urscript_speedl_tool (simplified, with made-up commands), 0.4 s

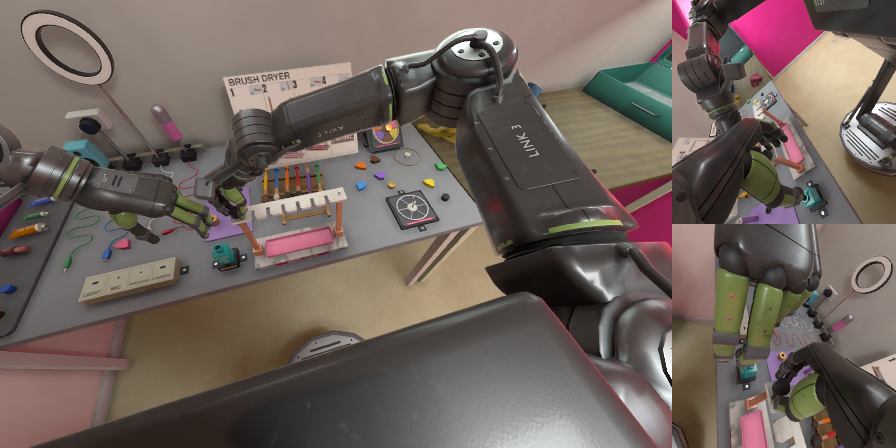R -226 401 299, -4 99 -10, -92 0 40, 20, tips 15 29 124, 24 63 125, 6 65 125, -10 43 56, -22 42 51. L -280 343 207, 0 100 1, -97 0 -23, 70, tips 15 -4 124, 24 -89 125, 7 -90 125, -10 -40 66, -22 -39 59. Base. Head -16 56. Camera 625, 0 83 55, 100 0 0

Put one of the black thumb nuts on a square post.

right: speedl(in_tool([0.000, 0.000, 0.000, 0.00, 0.00, -0.03]), a=5)
right: rq_move(159)
right: set_thumb([0.000, -0.019, 0.000])
right: set_index([0.000, 0.018, 0.000])
right: set_middle([0.000, 0.018, 0.000])
right: set_ring([0.001, -0.005, 0.012])
right: set_little([0.000, -0.003, 0.011])
left: speedl(in_tool([0.000, 0.000, 0.000, 0.00, 0.00, 0.00]), a=5)
left: rq_move(68)
left: set_thumb([0.000, 0.000, 0.000])
left: set_index([0.000, 0.000, 0.000])
left: set_middle([0.000, 0.000, 0.000])
left: set_ring([0.000, 0.000, 0.000])
left: set_little([0.000, 0.000, 0.000])
set_base([0.000, 0.000, 0.000])
set_head([0.00, 0.00])
